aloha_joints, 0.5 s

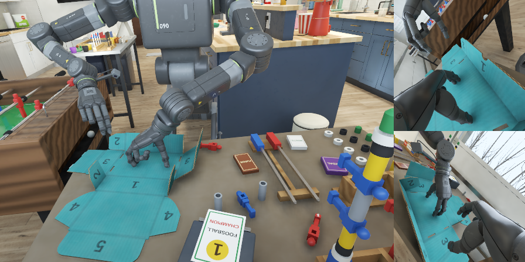R joints 50 65 -80 119 19 -28 52, 439 -180 112, 27 17 -95, 79 53 32, 70, tips 15 4 124, 24 89 125, 6 90 125, -10 40 66, -21 39 59. L joints 63 15 -88 64 97 -47 -58, 484 -33 17, 6 0 -100, 6 100 0, 88, tips 15 5 125, 24 -98 125, 6 -98 125, -10 -40 66, -21 -39 60. Torso joints 331. Base. Camera 1056 201 450, -87 -12 -48, -11 99 -5
[1.103, 0.257, -1.530, 1.115, 1.696, -0.823, -1.018, 0.92, 0.015, 0.005, 0.125, 0.024, -0.098, 0.125, 0.006, -0.098, 0.125, -0.010, -0.040, 0.066, -0.021, -0.039, 0.060, 0.873, 1.128, -1.389, 2.072, 0.327, -0.497, 0.903, 0.73, 0.015, 0.004, 0.124, 0.024, 0.089, 0.125, 0.006, 0.090, 0.125, -0.010, 0.040, 0.066, -0.021, 0.039, 0.059, 0.331, 0.000, 0.000, 0.000]

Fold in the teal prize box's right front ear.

[1.106, 0.239, -1.550, 1.095, 1.679, -0.830, -0.998, 0.96, 0.015, 0.006, 0.124, 0.024, -0.098, 0.125, 0.004, -0.106, 0.126, -0.010, -0.040, 0.066, -0.021, -0.039, 0.060, 0.324, 1.076, -1.122, 2.215, -0.472, -0.783, 1.457, 0.73, 0.015, 0.004, 0.124, 0.024, 0.089, 0.125, 0.006, 0.090, 0.125, -0.010, 0.041, 0.066, -0.021, 0.039, 0.059, 0.330, 0.000, 0.000, 0.000]
